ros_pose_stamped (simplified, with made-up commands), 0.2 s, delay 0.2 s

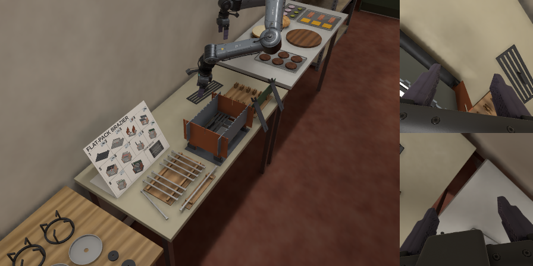R 275 -161 233, 0 0 -100, 34 -94 0, 94. L 393 468 227, 21 -12 -97, 9 -99 14, 78. Base. Camera 288 2019 1389, 5 -72 -69, -100 -7 0
right_pose: {position: {x: 0.2749, y: -0.1605, z: 0.2332}, orientation: {x: -0.985, y: -0.173, z: 0.000, w: 0.000}}
right_gripper: {position: 0.0940}
left_pose: {position: {x: 0.3932, y: 0.4682, z: 0.2270}, orientation: {x: 0.991, y: 0.054, z: 0.104, w: 0.064}}
left_gripper: {position: 0.0777}
base: {forward: 0.0000, left: 0.0000, turn_left: 0.000}

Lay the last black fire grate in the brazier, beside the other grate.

right_pose: {position: {x: 0.2748, y: -0.1607, z: 0.2332}, orientation: {x: -0.985, y: -0.173, z: 0.000, w: 0.001}}
left_pose: {position: {x: 0.4136, y: 0.3935, z: 0.1834}, orientation: {x: 0.924, y: 0.372, z: 0.057, w: 0.067}}
base: {forward: 0.0001, left: 0.0002, turn_left: 0.000}
